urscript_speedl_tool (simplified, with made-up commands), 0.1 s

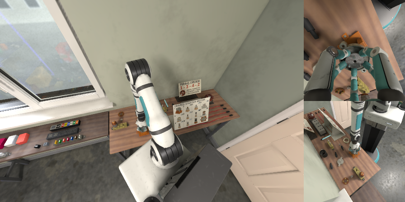R -88 914 441, -1 100 0, -96 -1 -28, 46, tips 0 -30 146, 30 -8 146, 19 26 147, -19 24 147, -28 -9 146. Base. Camera 1008, 0 76 64, 100 0 0

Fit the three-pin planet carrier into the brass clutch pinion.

speedl(in_tool([0.005, 0.000, -0.002, 0.00, 0.00, 0.00]), a=5)
rq_move(181)
set_thumb([0.000, 0.000, 0.000])
set_index([0.000, 0.000, 0.000])
set_middle([0.005, 0.010, 0.004])
set_ring([0.000, 0.000, 0.000])
set_little([0.000, 0.000, 0.000])
set_base([0.000, 0.000, 0.00])
